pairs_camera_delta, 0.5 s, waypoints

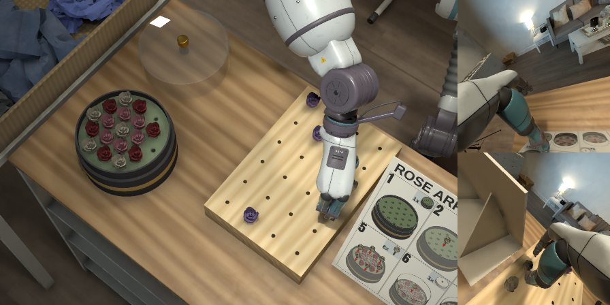R 210 90 1437, 3 46 89, -28 85 -43, 28, tips 22 24 153, 22 92 155, 9 55 92. L 417 257 1143, 3 45 89, 30 -85 43, 119, tips 21 13 152, 30 -130 154, 6 -130 154. Camera 1441, -3 -45 -89

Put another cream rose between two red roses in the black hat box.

R: position x=-1 y=+12 z=+28 grip=-11 thumb thumb_x=-1 thumb_y=+7 thumb_z=+0 index index_x=+1 index_y=-10 index_z=+0 middle middle_x=+0 middle_y=+0 middle_z=+0 | L: position x=+0 y=+0 z=+0
